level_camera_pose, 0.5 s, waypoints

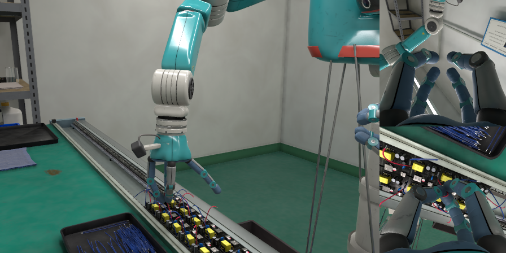R -43 286 644, -5 99 -9, -14 8 99, 0, tips 0 -3 121, 11 0 124, 0 3 121, -97 0 107. L 253 112 495, -91 -3 42, -29 76 -59, 18, tips 0 17 123, 17 0 123, 0 -15 123, -17 0 123. Camera 348, 0 22 98, 100 0 0
R489571411495599491486508599000t500500500i500500500m500500500r500500500 L563528374409497542471576441018t500500500i500500500m500500500r500500500

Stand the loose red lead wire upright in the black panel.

R489570410t500502499i497500499m500496498
